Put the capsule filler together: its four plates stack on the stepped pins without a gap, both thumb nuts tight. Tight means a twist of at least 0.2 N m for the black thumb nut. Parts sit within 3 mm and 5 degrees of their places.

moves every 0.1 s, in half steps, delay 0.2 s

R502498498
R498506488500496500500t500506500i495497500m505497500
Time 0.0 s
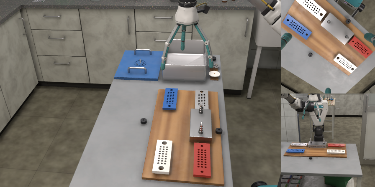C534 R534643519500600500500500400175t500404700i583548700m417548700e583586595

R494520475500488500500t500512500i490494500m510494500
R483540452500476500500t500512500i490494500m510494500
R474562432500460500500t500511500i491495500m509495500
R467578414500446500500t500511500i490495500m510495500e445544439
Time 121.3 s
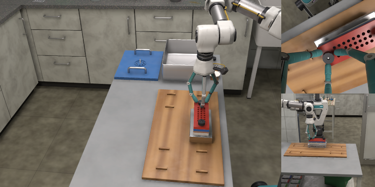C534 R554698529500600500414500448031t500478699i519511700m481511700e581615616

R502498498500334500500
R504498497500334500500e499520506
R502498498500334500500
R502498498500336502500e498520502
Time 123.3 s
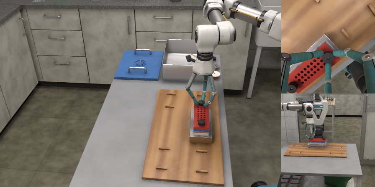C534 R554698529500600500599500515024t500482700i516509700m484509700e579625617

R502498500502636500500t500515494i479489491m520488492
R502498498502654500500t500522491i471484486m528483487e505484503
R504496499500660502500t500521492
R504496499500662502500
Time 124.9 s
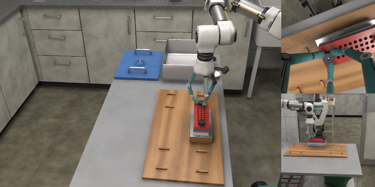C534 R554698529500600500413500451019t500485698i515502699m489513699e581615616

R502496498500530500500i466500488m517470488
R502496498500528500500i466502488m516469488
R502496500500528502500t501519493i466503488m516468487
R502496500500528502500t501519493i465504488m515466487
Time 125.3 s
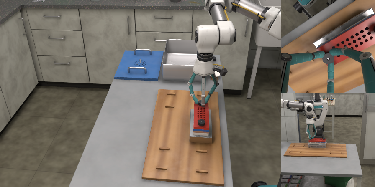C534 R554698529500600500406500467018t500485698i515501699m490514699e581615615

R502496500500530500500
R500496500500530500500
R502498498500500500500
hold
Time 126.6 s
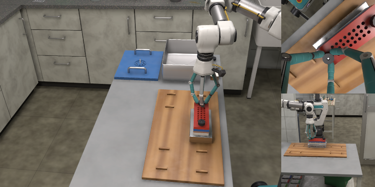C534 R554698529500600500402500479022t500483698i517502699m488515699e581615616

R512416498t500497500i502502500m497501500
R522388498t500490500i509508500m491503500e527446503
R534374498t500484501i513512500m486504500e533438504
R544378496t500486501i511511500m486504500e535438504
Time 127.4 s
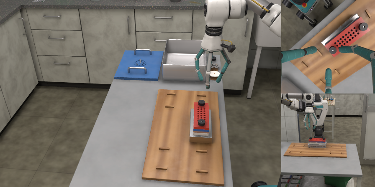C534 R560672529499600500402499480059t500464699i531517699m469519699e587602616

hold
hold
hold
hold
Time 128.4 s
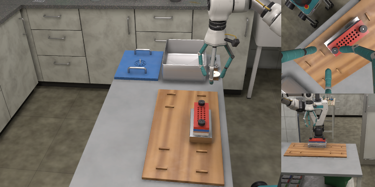C534 R563668529500600500402500480060t500464699i532518699m469519699e589600616

done
